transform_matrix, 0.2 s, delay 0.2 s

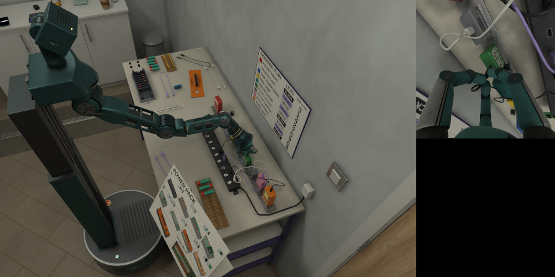R 727 -185 105, 36 -1 -93, -45 88 -18, 3, tips 0 -8 137, 11 6 154, -8 5 137. Base. Camera 204 -963 1298, 23 59 -77, 94 -35 1
matrix: -0.819 -0.448 0.359 0.727 -0.482 0.876 -0.008 -0.185 -0.311 -0.180 -0.933 0.105; gripper: 0.003; thumb: 0.000 -0.008 0.137; index: 0.011 0.006 0.154; middle: -0.008 0.005 0.137
base: 0.000 0.000 0.000

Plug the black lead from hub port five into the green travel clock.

matrix: -0.819 -0.448 0.359 0.727 -0.483 0.876 -0.009 -0.182 -0.310 -0.180 -0.933 0.118; gripper: 0.000; thumb: 0.000 0.001 0.130; index: 0.002 0.000 0.147; middle: 0.004 -0.002 0.127
